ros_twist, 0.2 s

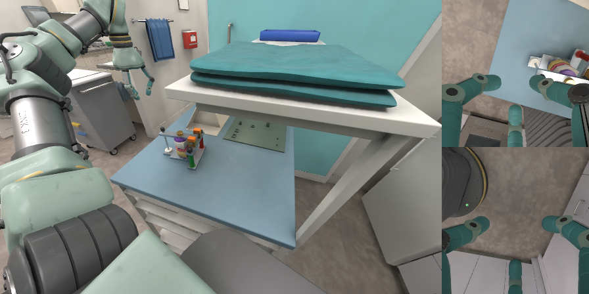R 233 -440 57, 0 0 -100, -3 -100 0, 70, tips 0 -43 147, 38 22 147, -37 21 147. L 390 626 270, 0 0 -100, 90 -43 0, 40, tips 0 28 147, 24 -14 146, -24 -14 146. Base. Head 34 40. Camera 93 48 482, 63 43 -65, 56 -83 0

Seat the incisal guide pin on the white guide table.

finished: true
